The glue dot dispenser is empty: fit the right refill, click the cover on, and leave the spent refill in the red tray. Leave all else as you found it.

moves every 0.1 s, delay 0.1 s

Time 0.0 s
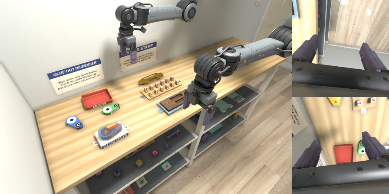C541 R476611450500600500555500417094e553564497 L547626362500600500555500417094e628568401

hold
B503500503
B512500511
B524500522
B535500532
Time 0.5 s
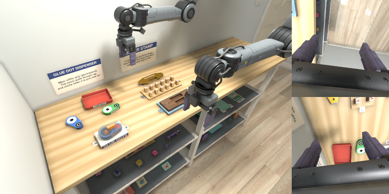C541 R474611445500600500557500418094e551564494 L547626359500600500557500418094e627568400

B545499540
B553497547
B559494553
B562492556
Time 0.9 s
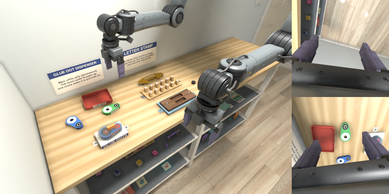C541 R460611414500600500568500426094e533564475 L544626337500600500568500426094e620568391

B562490557
B560489555
B556490552
B550491546
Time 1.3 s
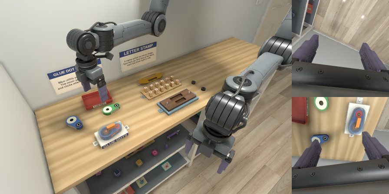C541 R447611373500600500579500439094e507564445 L542626312500600500579500439094e608568378

B542492539
B533494530
B522496520
B510498509
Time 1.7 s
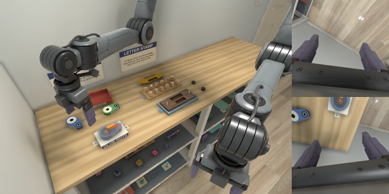C541 R442611346500600500586500448094e493564422 L544625296500600500586500449094e601568368

hold
hold
hold
hold
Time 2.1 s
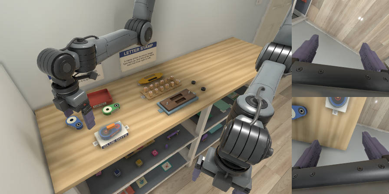C541 R442611344500600500586500449094e491564419 L544626296500600500586500449094e600568366

hold
R506502506500502500460
R512505514500505500460
R520514522500510500460
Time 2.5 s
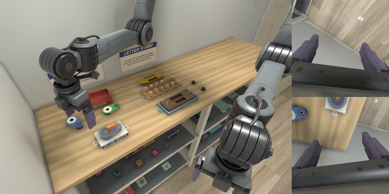C541 R444611346500600500585500447094e492565421 L544626295500600500586500449094e600568366

R525522527500514500500
R526530528500516500460
R523533525500516500469
R517530519500515500500
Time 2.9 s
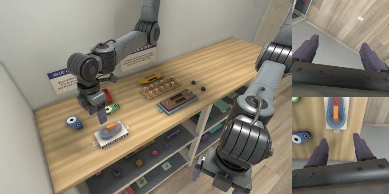C541 R454622357500600500571500430050e500569433 L544626295500600500586500449094e600568366

R512524513500513500500
R507516508500510500500
R503510504500507500500
R501505501
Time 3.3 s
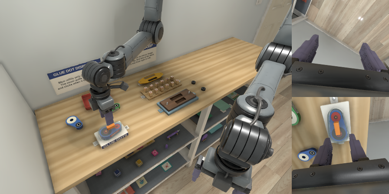C541 R459632363500600500558500418040e505571440 L544626295500600500586500449094e600568366

hold
hold
hold
R501510504
R501520507
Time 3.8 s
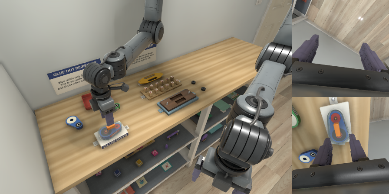C541 R459632363500600500556500417040e505571440 L544626295500600500586500449094e600568366

R502526507
R501527504
R500523502
R500516500
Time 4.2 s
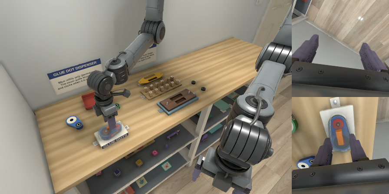C541 R460643365500600500556500417040e507571440 L544626295500600500586500449094e600568366

R500508499
hold
hold
R499499500500501500460
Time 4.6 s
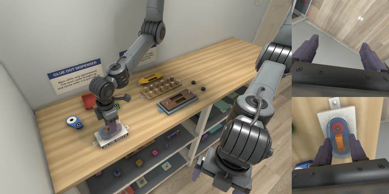C541 R460648365500600500557500418040e507571439 L544626295500600500586500449094e600568366

hold
R500500500
hold
hold
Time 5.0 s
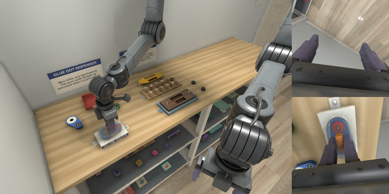C541 R460647365500600500556500417014e507571439 L544626295500600500586500449094e600568366

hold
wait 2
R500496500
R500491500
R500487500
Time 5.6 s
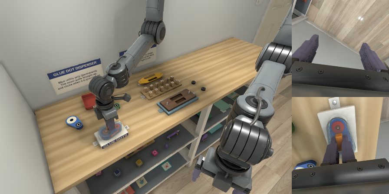C541 R460646365500600500556500417013e507571439 L544626295500600500586500449094e600568366

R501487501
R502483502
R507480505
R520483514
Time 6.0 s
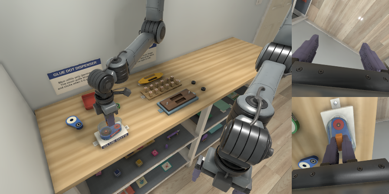C541 R460639366500600500556500417014e507571441 L544626295500600500586500449094e600568366

R534489523
R545496531
R549502534
R548509534
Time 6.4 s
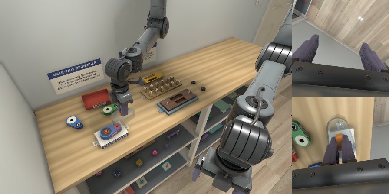C541 R477635377499600500556500417013e513571456 L544626295500600500586500449094e600568366

R543515530
R531520521
R519524513
R509525506
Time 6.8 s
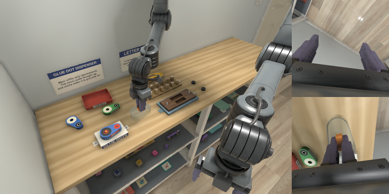C541 R493643388500600500556500417013e518568471 L544626296500600500586500449094e600568366

R503523501
R500518499
R499513500500500500527
R500507501
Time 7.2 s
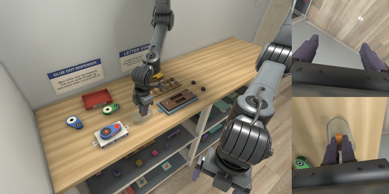C541 R495652389500600500556500417013e521568470 L544626295500600500586500449094e600568366

hold
hold
hold
hold
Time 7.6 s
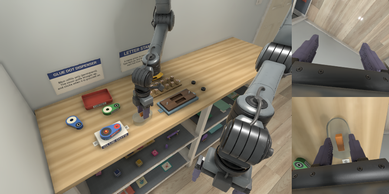C541 R495653389500600500556500417040e522568469 L544626295500600500586500449094e600568366

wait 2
R500491499
R499482499500500500540
R492477495
R483476489
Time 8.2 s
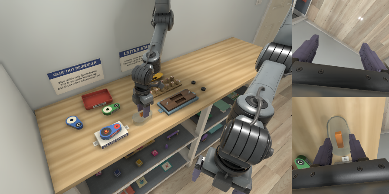C541 R495649389500600500556500417040e521568471 L544626295500600500586500449094e600568366

R469479478
R458485471
R452491466
R451497466
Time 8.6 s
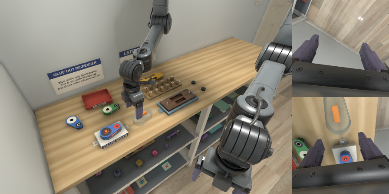C541 R482640380500600500556500417080e517570462 L544626295500600500586500449094e600568366

R452503468
R456508470
R467514477
R478518485
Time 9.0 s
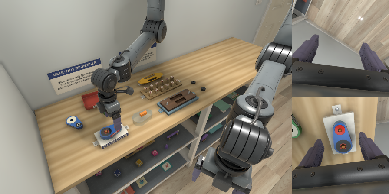C541 R461641366500600500556500417080e507571441 L544626295500600500586500449094e600568366

R489521493
R497520498
R500517500
R500514501500500500471
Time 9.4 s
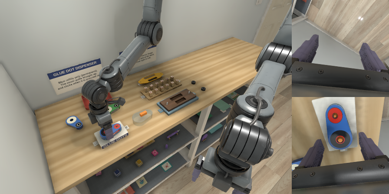C541 R455650362500600500556500417080e503570433 L544626295500600500586500449094e600568366

R500507500
hold
hold
hold
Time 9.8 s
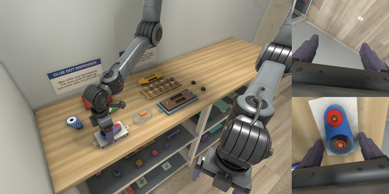C541 R455653362500600500556500417080e503570432 L544626295500600500586500449094e600568366

hold
hold
hold
hold
hold
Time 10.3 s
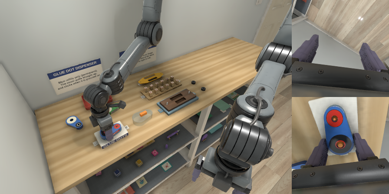C541 R455653362500600500556500417060e503570432 L544626295500600500586500449094e600568366

hold
R500500500500500500494
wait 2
R500492500
R499484501
R497480504
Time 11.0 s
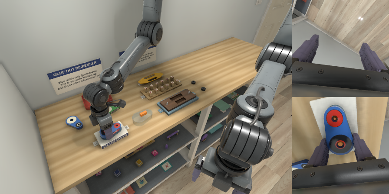C541 R455651362500600500556500417055e503570433 L544626295500600500586500449094e600568366

R495480511
R487483527500502500500
R479487542500503500500
R474491552500502500500
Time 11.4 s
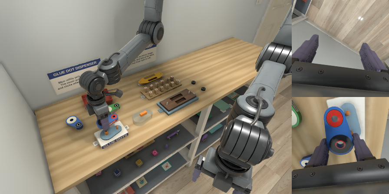C541 R452643368500600500555500416055e505571439 L544626295500600500586500449094e600568366

R472494555500502500500
R471498556500502500500
R471500556500502500500
R472502556501503500500
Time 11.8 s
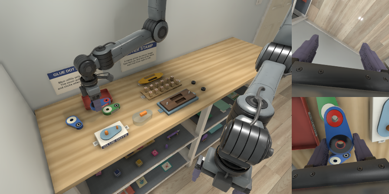C541 R438641395500600499552499415055e510571447 L544626295500600500586500449094e600568366

R473504554
R477506546500502501500
R482508536500503501500
R488510523
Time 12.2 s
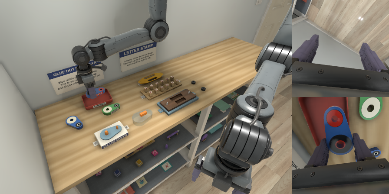C541 R427643418500600499549500413055e511571449 L544626296500600500586500449094e600568366

R493508513500501500500
R497505505
hold
hold
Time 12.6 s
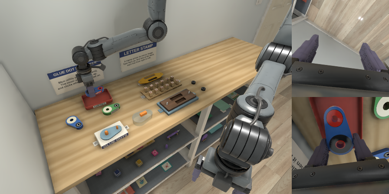C541 R425646423500600499547500412055e509571449 L544626295500600500586500449094e600568366

hold
R500510500
R500520500
R500524500
R500523500
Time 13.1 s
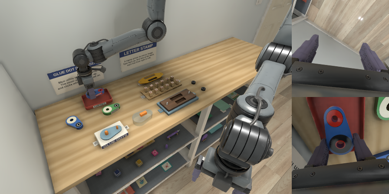C541 R425649423500600500547500412055e508571449 L544626295500600500586500449094e600568366

R500519500
R500514500500500500512
R500508500
hold
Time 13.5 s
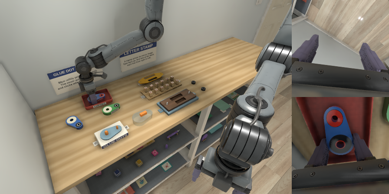C541 R425659423500600500547500412055e505571448 L544626295500600500586500449094e600568366

hold
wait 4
R501500500
hold
hold
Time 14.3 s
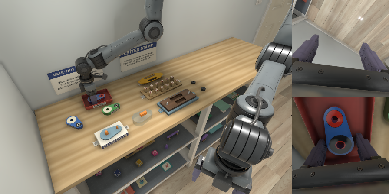C541 R425660423500600500547500412067e505571448 L544626295500600500586500449094e600568366

hold
R500491500
R500482500500501500513
R499477499500502500500
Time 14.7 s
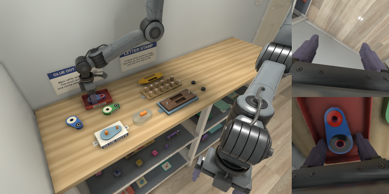C541 R425657423500600500547500412067e506571449 L544626295500600500586500449094e600568366

R498475496500504500500
R494475487500513500500
R490477477500523500500
R484480465500528500500
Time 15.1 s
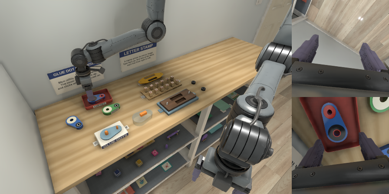C541 R423646419500600500533500406080e508571448 L544626296500600500586500449094e600568366

R481485457501530500500
R479492453501531500500
R479498453500530500500
R482503458499528500500
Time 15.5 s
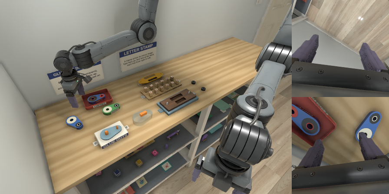C541 R414641400500600500487500401080e496570439 L544626295500600500586500449094e600568366

R485507466500526500500
R490510476500522500500
R493510485500518500500
R497510493500512500500
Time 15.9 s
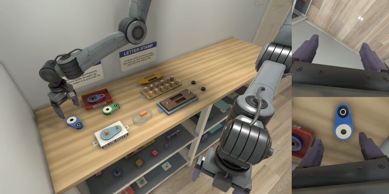C541 R408644386500600500452500413080e485564425 L544626295500600500586500449094e600568366

R499507497500507501500
R500504499
hold
R500500500500500500500
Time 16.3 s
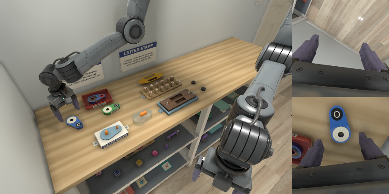C541 R408647385500600500443500418080e483562422 L544626295500600500586500449094e600568366

hold
R500501500
R500509500
R499517500
R499523501
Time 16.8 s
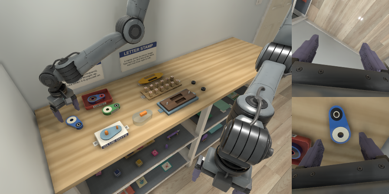C541 R408649385500600500443500418080e482562421 L544626295500600500586500449094e600568366

R499525501
R500521500
R500514499
R500507500
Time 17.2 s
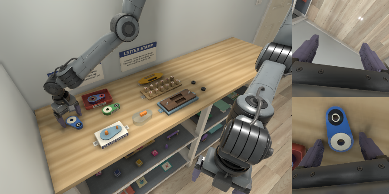C541 R408659385500600500443500418080e477559419 L544626295500600500586500449094e600568366

hold
hold
R500500500500500500470
hold
hold
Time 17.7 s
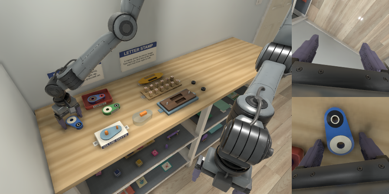C541 R408661385500600500443500418080e476558418 L544626295500600500586500449094e600568366

hold
hold
hold
hold
R500500500500500500494
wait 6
R500490500
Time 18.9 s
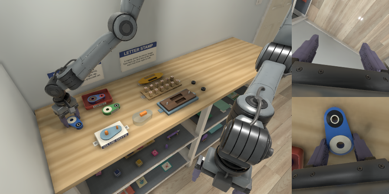C541 R407661385500600500443500418055e476558418 L544626295500600500586500449094e600568366

R500479500
R503474499500497500500
R507473496500493500500
R518474491500484500500
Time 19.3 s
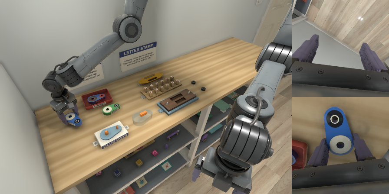C541 R408653385500600500445500417055e481561420 L544626295500600500586500449094e600568366

R531475485500474499500
R544480480500469499500
R552486475500469500500
R556493473500469500500
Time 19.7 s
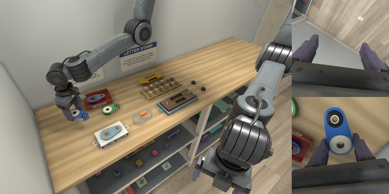C541 R420642379500600500476500403055e492567427 L544626295500600500586500449094e600568366

R556498473500469499500
R551503476500470499500
R543507479500472500500
R531509485500475500500
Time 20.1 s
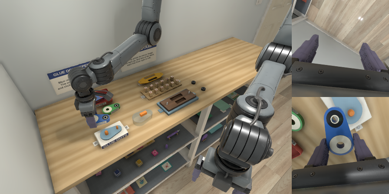C541 R444640367500600500523500403055e502570434 L544626295500600500586500449094e600568366

R520510490500479500500
R510510495500485499500
R504508498499491499500
R501503499499496500500
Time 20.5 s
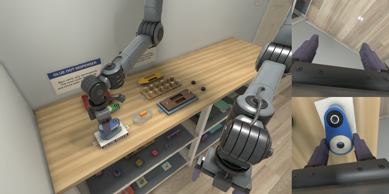C541 R455645362500600501553501415055e504570434 L544626295500600500586500449094e600568366

R501501500
hold
hold
hold
R500504500
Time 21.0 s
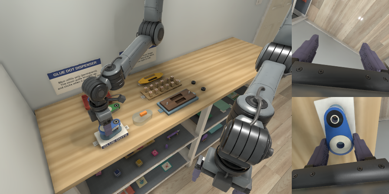C541 R455646362500600500556500417055e505570434 L544626295500600500586500449094e600568366

R500509500
R500510500
R500508500
R500508500
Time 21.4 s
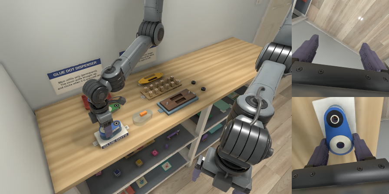C541 R455649362500600500556500417055e505570433 L544626295500600500586500449094e600568366

R500509500
R500509500
R500508500
R500505500
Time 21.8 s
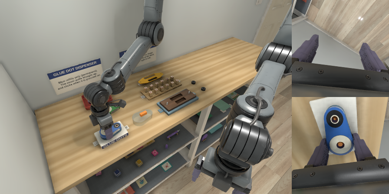C541 R455653362500600500556500417055e504570432 L544626295500600500586500449094e600568366

hold
hold
R500500500
hold
hold
hold
R500500500500500500513
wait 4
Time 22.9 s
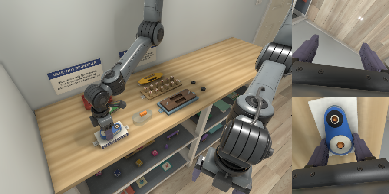C541 R455654362500600500556500417058e504570432 L544626295500600500586500449094e600568366

hold
R500497500
R500489500
R502481502500500500472
